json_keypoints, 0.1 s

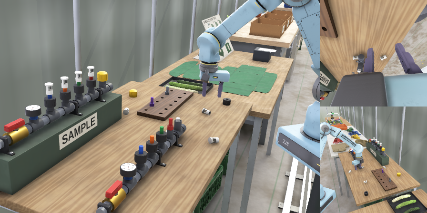R 446 -223 127, 0 0 -100, -93 36 0, 45. Base. Camera 1078 882 571, -35 -86 -37, -93 36 5
{"arm": {"points": [445.6, -223.5, 246.5, 476.7, -235.1, 126.6, 415.7, -211.3, 126.4]}, "base": [0.0, 0.0, 0.000]}

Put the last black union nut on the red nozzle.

{"arm": {"points": [400.5, -256.8, 238.5, 433.7, -257.7, 118.6, 368.3, -255.0, 118.4]}, "base": [-0.1, -0.1, 0.000]}
